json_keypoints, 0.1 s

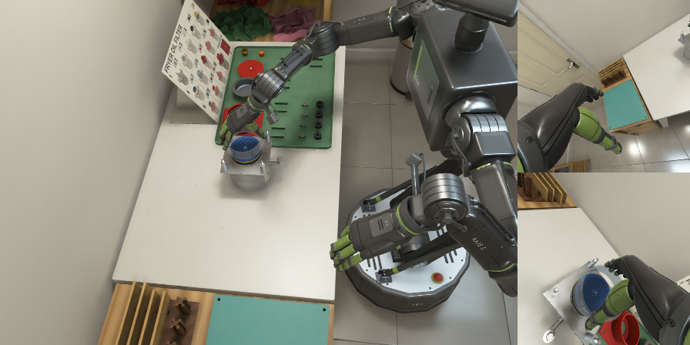R 602 -46 942, -1 0 -100, 99 16 -1, 96, tips 15 -17 121, 22 109 123, 4 107 125, -12 104 122, -28 101 104. L 347 478 1217, 0 0 -100, -100 0 0, 96, tips 15 12 123, 21 -106 124, 4 -106 125, -13 -107 122, -28 -104 102. Base. Camera 501 878 2087, 4 -57 -82, -99 6 -9
{"right": {"points": [602.7, -46.8, 1062.2, 544.5, -56.0, 942.6, 658.9, -36.9, 941.7], "thumb": [14.6, -16.7, 121.3], "index": [21.5, 109.2, 122.9], "middle": [4.1, 106.5, 125.1], "ring": [-12.3, 103.7, 121.5], "little": [-28.3, 100.8, 104.2]}, "left": {"points": [347.7, 478.4, 1337.4, 289.5, 478.1, 1217.5, 405.5, 478.1, 1217.3], "thumb": [15.0, 12.0, 123.1], "index": [21.1, -105.6, 124.2], "middle": [4.0, -106.2, 125.3], "ring": [-12.6, -106.9, 121.5], "little": [-28.2, -104.4, 102.2]}, "base": [0.0, 0.0, 0.000]}

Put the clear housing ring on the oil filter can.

{"right": {"points": [602.7, -46.4, 1062.4, 545.2, -55.6, 942.9, 658.2, -36.7, 941.9], "thumb": [14.7, -5.5, 125.0], "index": [20.6, 104.8, 125.1], "middle": [4.7, 103.7, 125.9], "ring": [-11.5, 102.3, 121.8]}, "left": {"points": [347.7, 478.5, 1337.3, 289.4, 478.2, 1217.4, 405.4, 478.2, 1217.2]}, "base": [0.1, -0.2, 0.000]}
